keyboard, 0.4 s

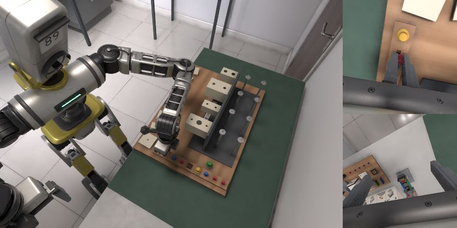R -278 507 66, 0 100 0, 67 0 74, 110. L -15 813 360, -1 100 0, 47 0 88, 9. Base. Camera 877, 0 83 55, 100 0 0

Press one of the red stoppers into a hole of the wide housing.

L> d30 r74 w29 x9
